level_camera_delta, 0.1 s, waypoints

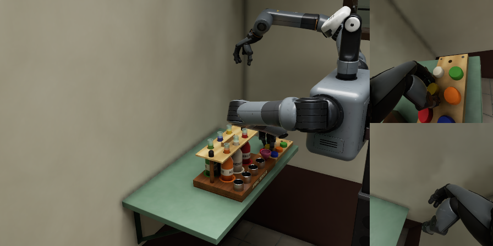R 256 556 1922, 0 100 0, -65 0 76, 50, tips 16 13 124, 27 80 125, 6 80 124, -13 40 66. L 355 922 1728, 0 100 0, 18 0 -98, 36, tips 17 -20 123, 26 -73 124, 6 -72 125, -13 -40 67. Base. Camera 960, -2 41 91, 100 5 0

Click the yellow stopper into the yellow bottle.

R500500500500500501499t500500500i500500500m500499500r500500500 L499499500500500500477t500489500i499510500m500506500r500500499 B500500500
